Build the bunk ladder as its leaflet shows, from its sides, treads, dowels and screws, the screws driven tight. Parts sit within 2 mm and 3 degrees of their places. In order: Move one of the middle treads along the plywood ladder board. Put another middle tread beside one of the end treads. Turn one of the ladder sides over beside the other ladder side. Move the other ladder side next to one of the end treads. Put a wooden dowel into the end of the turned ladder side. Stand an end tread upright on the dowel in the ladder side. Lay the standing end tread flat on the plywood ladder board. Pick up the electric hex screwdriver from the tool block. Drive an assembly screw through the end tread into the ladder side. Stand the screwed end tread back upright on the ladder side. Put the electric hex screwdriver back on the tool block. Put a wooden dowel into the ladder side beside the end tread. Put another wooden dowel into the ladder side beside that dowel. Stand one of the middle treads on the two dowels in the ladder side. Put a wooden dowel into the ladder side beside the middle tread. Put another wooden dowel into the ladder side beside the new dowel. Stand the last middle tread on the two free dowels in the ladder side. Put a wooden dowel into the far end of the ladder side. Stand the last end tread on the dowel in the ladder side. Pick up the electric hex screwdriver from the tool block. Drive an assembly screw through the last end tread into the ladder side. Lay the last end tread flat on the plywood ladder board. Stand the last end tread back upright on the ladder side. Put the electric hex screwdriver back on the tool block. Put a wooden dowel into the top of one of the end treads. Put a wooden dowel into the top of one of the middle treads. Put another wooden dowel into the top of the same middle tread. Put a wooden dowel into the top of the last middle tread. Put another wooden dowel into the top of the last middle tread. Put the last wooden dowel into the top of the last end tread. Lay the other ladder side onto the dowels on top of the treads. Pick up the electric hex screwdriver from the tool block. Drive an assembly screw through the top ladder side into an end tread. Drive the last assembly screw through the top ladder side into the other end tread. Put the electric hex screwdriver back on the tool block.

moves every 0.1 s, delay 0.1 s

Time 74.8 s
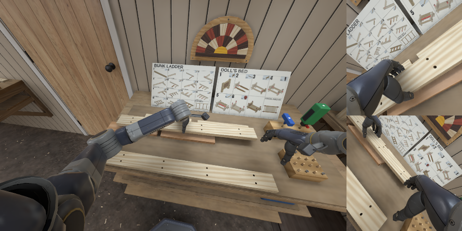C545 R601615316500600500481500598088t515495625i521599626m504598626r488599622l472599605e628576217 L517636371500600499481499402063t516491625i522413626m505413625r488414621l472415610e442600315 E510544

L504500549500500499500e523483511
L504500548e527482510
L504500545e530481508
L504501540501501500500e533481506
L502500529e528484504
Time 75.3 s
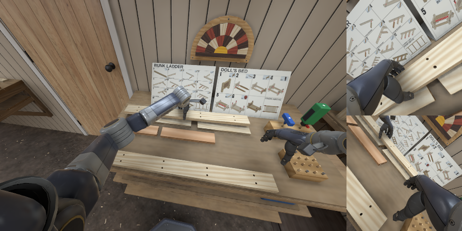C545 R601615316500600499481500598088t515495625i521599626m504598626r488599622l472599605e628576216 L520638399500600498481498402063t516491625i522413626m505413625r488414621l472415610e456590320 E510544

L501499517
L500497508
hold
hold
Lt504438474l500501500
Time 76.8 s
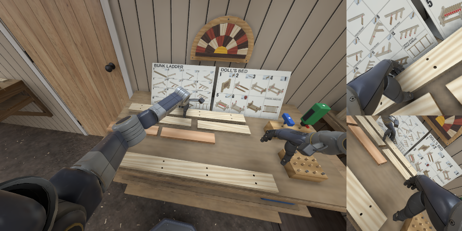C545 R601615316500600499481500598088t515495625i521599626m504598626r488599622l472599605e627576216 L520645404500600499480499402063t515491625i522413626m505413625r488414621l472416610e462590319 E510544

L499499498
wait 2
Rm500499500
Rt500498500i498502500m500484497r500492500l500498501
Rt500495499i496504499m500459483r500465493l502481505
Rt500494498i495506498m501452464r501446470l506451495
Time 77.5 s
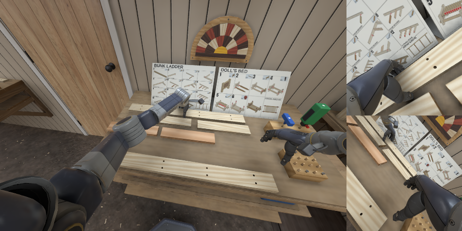C545 R601615316500600500481500598086t515494625i520601626m504589624r488594622l472598606e628576217 L520646404500600499480499402063t515491625i522413626m505413625r488414621l472416610e463590319 E510544

Rt500495498m502463454r502452453l507442469
Ri498503499r501475454l504461452
Rr500495475l501487463
Rt500499500m501499495r501499493l500501481
Rr501500498l501500496
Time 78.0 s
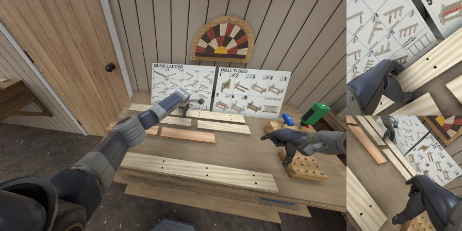C545 R601615316500600500481500598071t515488623i516606624m506543576r489540570l478538565e628576217 L520646404500600499480499402063t515491625i522413626m505413625r488414621l472416610e463590319 E510544

Rr501500498l501500498
Rm500500499r500500498l501500498
Rr500500498l500501498
Rr500500498
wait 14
R505501499t500504501i499499500 Lt503441478i498533494m500519496r501509500
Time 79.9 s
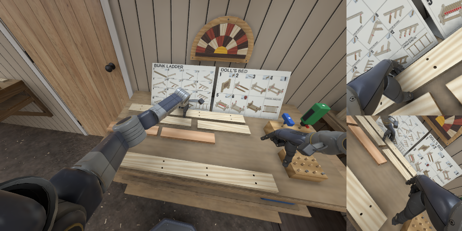C545 R601615316500600500481500598072t515488623i516606624m506543574r490540566l479539560e628576217 L520646404500600499480499402063t515491625i522413626m505413625r488414621l472416610e463590319 E510544

R514503499500498500500t500516502i499491502 L499500499t500472496i499515499m500509499r500504500
R527506499500496500500t500517502i499489502e499504496 Lt500501500i501500500m500500501r500499500
R538508499501495500500t500514501i500485501 Lt500502500i501498500m500498500r500498500l500498500
R544510499501494500500t500511500i500488500 Lt500502500i501497500m500497500r500497500l501500500
R546511499500494500500t500511500i500490500 Lt500502499i500496500m500496499r500496500l500498500
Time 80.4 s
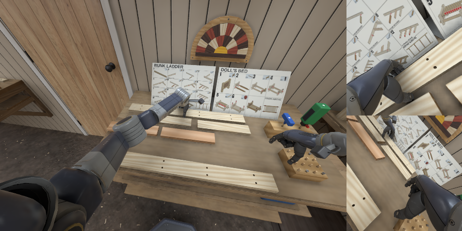C544 R614618316500600500476500597047t515505625i515591626m506543574r490540566l479539560e626580215 L520645404500600499480499402069t515495625i522411626m504412626r488412622l472414610e463590319 E510544

R546511499500494499500t500513500i500490500e501505511 Lt500509498i500491500m500491500r500491500l500491497
R546510500500494499500t500511500i500489500e502502513 L498498499t500514498i499485499m500486500r500488500l500486495
R546510499500494499500t500509500i500489500e502503517 L498494499t500511499i499490499m500490500r500490500l500490496
R546511499500493499500t500509500i500488500e502503521 L498488498t500506500i499498500m500497500r500497500l500494497
R545510499501494499500t500509500i500487500e503500524 L495481496500501500500t500501501i500504501m500503500r500502500l500499499
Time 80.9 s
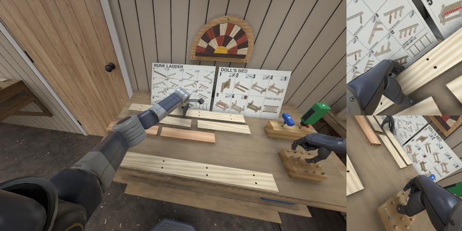C545 R640625316500600500464500593023t515521625i515575626m506543574r490540566l479539560e627583222 L520644404500600499480499402094t515506623i521397625m504398625r488399622l472402606e462589320 E510544

R542509499500495499500t501504499i501492499e503496526 L488477492t500498501i500505500m500504500
R532507499500496499500t503525492i504474491m500500498r500500498l500500498 L477478485500502500500t500497501i500504500m500503500
R521504499500497499500t501504499i501494499m500501500r500500499l500500499 L466483477500504500500
R510501499t502520493i503480493m500500498r500501498l500500498 L459486472499504500500t500498500e449513491
Rt499491503i498511504m500500501r500500501l500500501 L457488470499504500500e450512487
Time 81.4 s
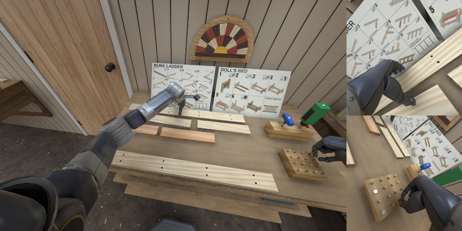C545 R658629316500600500457500590000t516538622i517554622m506544573r490540565l478539559e628581232 L509634397500600500476500403087t515505624i521403625m504402625r488402622l472402605e441594318 E510544

Rt499492503 L456488469499505500500e454512484
R500499499500500500500 L456489468499505500500e457512480
L456489468499505500500e459510478
R499499499 L456489469500505500500
L456489469500505500500
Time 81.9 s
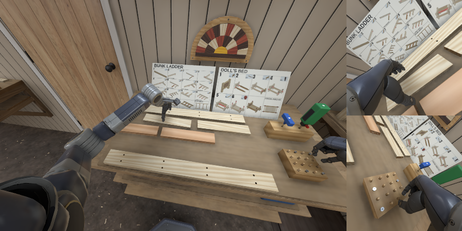C545 R659629316500600500457500590008t515530625i515563625m506543574r490540566l478539560e628581232 L484627379500600500468500405086t515504624i521403625m504402625r488402622l472402605e417600306 E510544

L456489469499505500500
L456488470499504500500
L456488470499504501500e471504469
L456489469499505501500e473502468
L456489469499505500500e476503465
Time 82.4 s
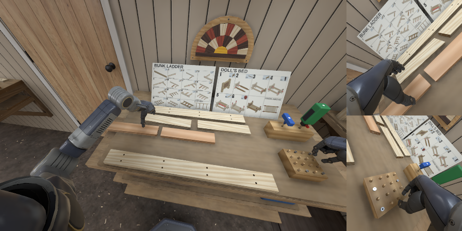C544 R659629316500600500457500590008t515530625i515563625m506543574r490540566l478539560e628581232 L463621364499600500461500408086t515504624i521403625m504402625r488402622l472402605e401604289 E510544

L456489470499505500500e479504464
L456489470499505500500e482503465
L458489471500504500500e485503466
L462489473500504500500
L472492480499503500500
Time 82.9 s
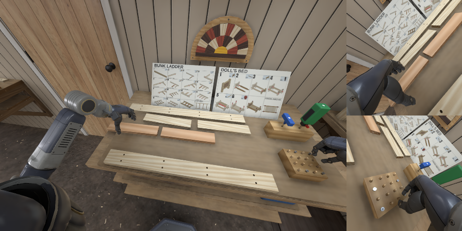C544 R659629316500600500457500590008t515530625i515563625m506543574r490540566l478539560e628581233 L441615349499600500453500412086t515504624i521403625m504402625r488402622l472402605e392606270 E510544

L482495488499502500500
L491498494
hold
hold
hold
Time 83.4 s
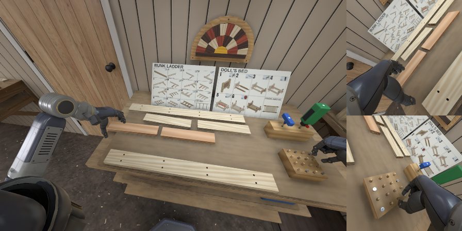C544 R659629316500600500457500590008t515530625i515563625m506543574r490540566l478539560e628581233 L434614344499600499451499413086t515504624i521403625m504402625r488402622l472402605e391606266 E510544

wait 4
R499499501
R496499504500499500500 B499498497
R492499509 B497497494
R490499514501498500500 B495495492
R487499518501498500500 B494493490
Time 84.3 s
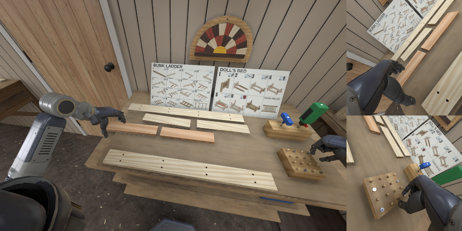C545 R657629319500600500456500590008t515530625i515563625m506543574r490540566l478539560e628582234 L434614344499600499451499413086t515504624i521403625m504402625r488402622l472402605e392606266 E510544

R484499521500498500500 B493492487
R481500525500497500500 B492491485
R478500527500496500500e498496521 B491490484
R476499529500496500500 B490489482
R476499530500496500500 B490489481
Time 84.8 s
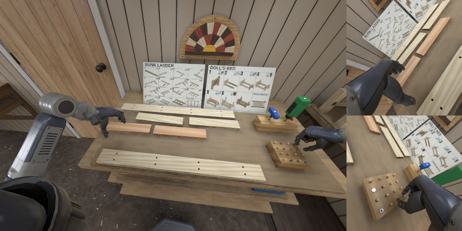C544 R647629333500600500451500587008t515530625i515563625m506543574r490540566l478539560e628580244 L434614344499600499451499413086t515504624i521403625m504402625r488402622l472402605e392606266 E510544

R474499530501496500500 B490488481
R473499530501497500500 B490488481
R474500529500497500500 B489489482
R475499527500496500500e491494526 B490490483
R475498524500496500500 B491490484
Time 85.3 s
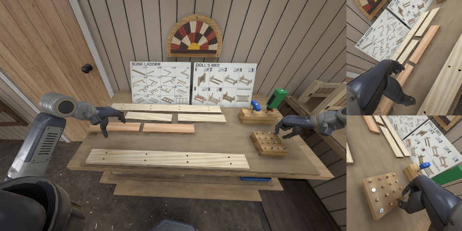C544 R631629351500600500444500583008t515530625i515563625m506543574r490540566l478539560e623580259 L434614344499600499451499413086t515504624i521403625m504402625r488402622l472402605e391606266 E510544

R478499521501497499500 B492491485
R482500519501498500500 B493492487
R485499515500498500500 B495494489
R488499511 B496495492
R491499506 B497497495
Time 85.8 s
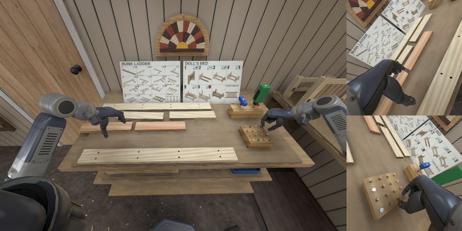C544 R622629361500600500440500580008t515530625i515563625m506543574r490540566l478539560e618579268 L434614344499600499451499413086t515504624i521403625m504402625r488402622l472402605e391606266 E510544

R496499502
hold
hold
R499499499
hold
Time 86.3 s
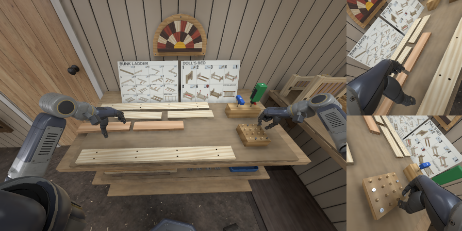C545 R622629362500600500440500580008t515530625i515563625m506543574r490540566l478539560e618579269 L434614344499600499451499413086t515504624i521403625m504402625r488402622l472402605e392606266 E510544

hold
R501505498
R501511499
R500513499
R499511499
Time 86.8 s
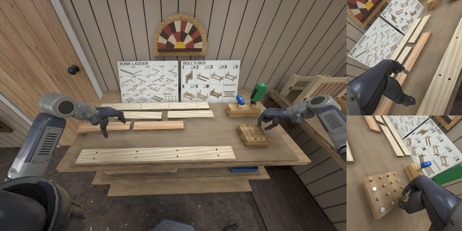C544 R622632362500600500441500580008t515530625i515563625m506543574r490540566l478539560e618581269 L434614344499600499451499413086t515504624i521403625m504402625r488402622l472402605e392607266 E510544

R500506499
hold
hold
hold
Rt500506500i501496500
hold
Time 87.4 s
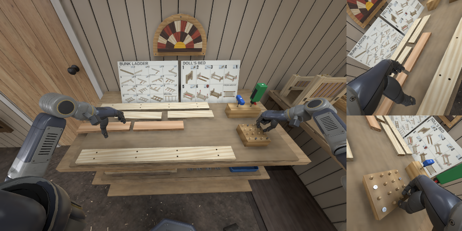C544 R622634361500600500440500580005t515532625i516561625m506543574r490540566l478539560e617582269 L434614344499600499451499413086t515504624i521403625m504402625r488402622l472402605e391606266 E510544

Rt499506500i500496500
Rt500506499i500496500
Rt500505499i500496500
Rt500505500i500495500
Rt500502499i500497499r500500499
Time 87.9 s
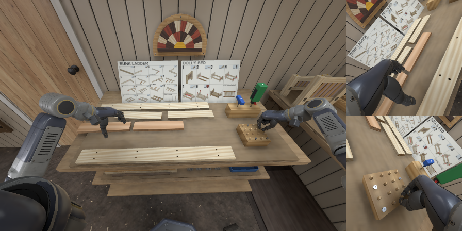C544 R622634361500600500440500580000t515538625i516557626m506543574r490540566l478539560e618582269 L434614344499600499451499413086t515504624i521403625m504402625r488402622l472402605e392607266 E510544

Rt500506498i501493497m500500497r500500497l501501498
Rt501507497
Rt501509498i501492498m500500497r500500497l501501497
Rm500500497r500500497
Rt501508498m500500497r500500497l500500498
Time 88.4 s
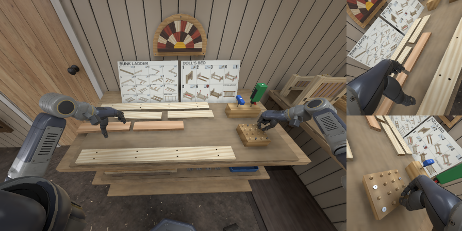C544 R622634361500600500440500580000t515538625i516557626m506544570r490540562l479540557e618582269 L434614344499600499451499413086t515504624i521403625m504402625r488402622l472402605e391606266 E510544

Rm500500497r500500497l500500498
hold
R500498499m500500497r500501498l500501498
R500494499
R500489499
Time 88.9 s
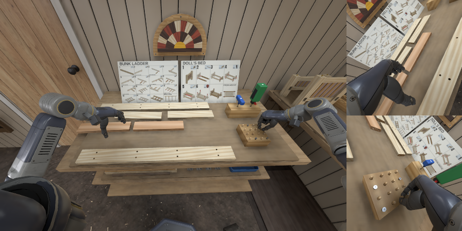C545 R622634361500600500440500580000t515538625i516557626m507544566r490541559l478541554e618581269 L434614344499600499451499413086t515504624i521403625m504402625r488402622l472402605e391606266 E510544

R499483498m500501498r500501499l500500498
R499479498
R499476499
R494478497r499501499
R484483493500501500500e507494490
